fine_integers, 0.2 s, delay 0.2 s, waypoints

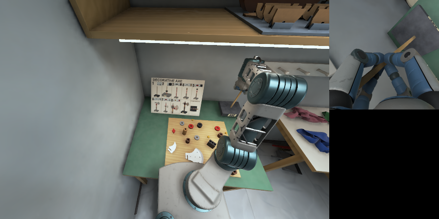R 617 -384 282, 39 -47 -80, 19 89 -42, 5, tips 0 -11 157, 11 0 156, 0 13 157, -11 0 157. Base. Camera 19 162 771, 64 0 -77, 0 -100 0
61715,-38444,28184,1348,26224,-6506,493,0,-1094,15711,1084,0,15616,0,1299,15675,-1113,0,15683,0,0,0

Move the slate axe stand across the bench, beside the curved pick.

61583,-38349,28816,1312,26171,-6738,0,0,1464,13931,-2369,0,12946,0,-2362,12890,2362,0,12889,32,0,-9
